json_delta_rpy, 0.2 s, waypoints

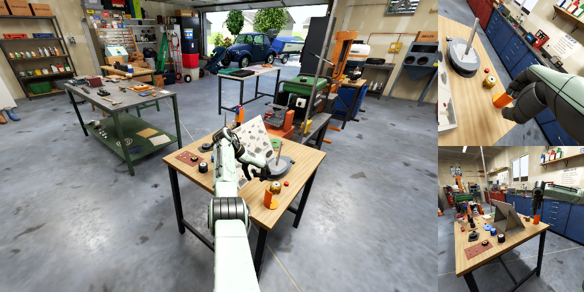R 761 315 954, 6 -10 -99, 54 -83 12, 34, tips 19 30 148, 30 82 150, 8 83 150, -13 48 80. Base. Head 36 31. Camera 103 52 1540, 70 50 -52, 58 -81 0

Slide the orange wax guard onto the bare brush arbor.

{"arm": {"position": {"x": 0.7, "y": -3.2, "z": -0.7}, "rotation": {"roll": 0.2, "pitch": -0.2, "yaw": 0.3}, "thumb": {"thumb_x": -0.3, "thumb_y": 0.2, "thumb_z": 0.0}, "index": {"index_x": 0.0, "index_y": -0.4, "index_z": 0.0}, "middle": {"middle_x": 0.0, "middle_y": -0.4, "middle_z": 0.0}, "ring": {"ring_x": 0.0, "ring_y": 0.0, "ring_z": 0.3}}}
